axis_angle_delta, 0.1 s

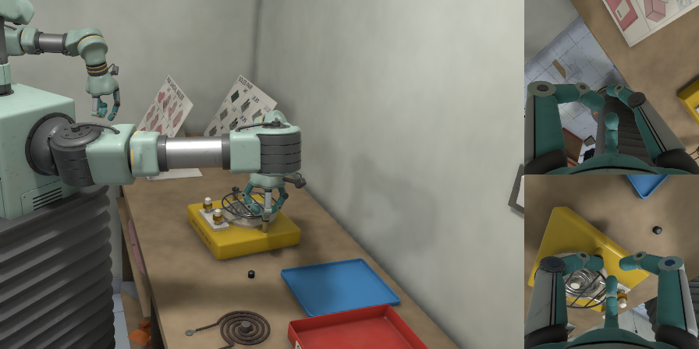R 477 -388 120, 0 0 -100, -91 42 0, 26, tips 0 -21 132, 18 10 132, -18 10 132. L 536 216 239, 26 0 -97, 68 -71 18, 10, tips 0 -1 147, 16 -9 108, -17 -9 108. Base. Camera -585 -945 756, 81 44 -40, 50 -86 8

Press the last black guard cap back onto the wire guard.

right position: -4.8 -1.6 -3.0; rotation: 0.45 0.89 0.08 0.2; gripper: 2.6; thumb: 0.0 0.0 0.0; index: 0.0 0.1 0.0; middle: 0.0 0.1 0.0
left position: 0.0 -0.1 0.0; thumb: 0.0 0.0 0.0; index: 0.0 0.0 0.0; middle: 0.0 0.0 0.0
